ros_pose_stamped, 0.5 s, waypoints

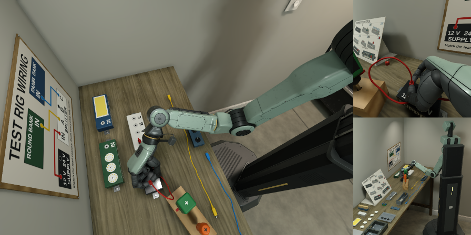R 348 515 49, -56 24 -79, 32 95 7, 1, tips 23 41 128, 25 68 131, 8 55 76, -14 52 67. Base. Camera 236 548 738, 27 -41 -87, -79 -62 5
pose: {position: {x: 0.3478, y: 0.5148, z: 0.0494}, orientation: {x: -0.141, y: -0.935, z: -0.083, w: 0.313}}
gripper: {position: 0.0012}
thumb: {thumb_x: 0.0229, thumb_y: 0.0409, thumb_z: 0.1283}
index: {index_x: 0.0247, index_y: 0.0677, index_z: 0.1308}
middle: {middle_x: 0.0078, middle_y: 0.0546, middle_z: 0.0756}
ring: {ring_x: -0.0135, ring_y: 0.0522, ring_z: 0.0675}
base: {forward: 0.0000, left: 0.0000, turn_left: 0.000}

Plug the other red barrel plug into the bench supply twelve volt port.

pose: {position: {x: 0.3468, y: 0.5158, z: 0.0424}, orientation: {x: -0.142, y: -0.935, z: -0.082, w: 0.314}}
gripper: {position: 0.0001}
thumb: {thumb_x: 0.0255, thumb_y: 0.0640, thumb_z: 0.1158}
index: {index_x: 0.0296, index_y: 0.0456, index_z: 0.1168}
middle: {middle_x: 0.0078, middle_y: 0.0545, middle_z: 0.0757}
ring: {ring_x: -0.0135, ring_y: 0.0516, ring_z: 0.0674}
